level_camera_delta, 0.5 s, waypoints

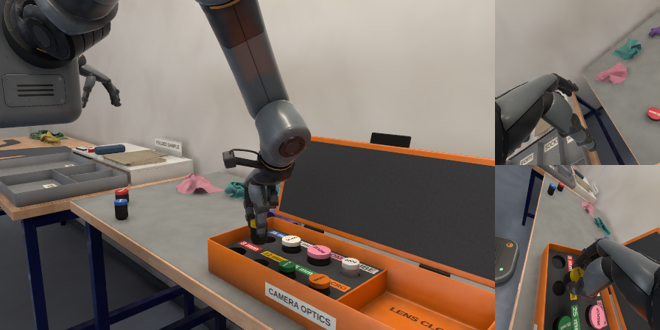R 20 275 725, 0 100 0, -21 0 98, 26, tips 18 23 124, 25 66 125, 6 66 125, -14 43 56. L -503 78 1366, 0 100 1, -74 1 -68, 96, tips 17 13 122, 29 -106 123, 6 -107 125, -18 -107 121. Camera 397, 0 21 98, 100 0 0

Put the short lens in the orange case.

R501534488499500500485t500510498i500496499m500495498r500500500 L500500500
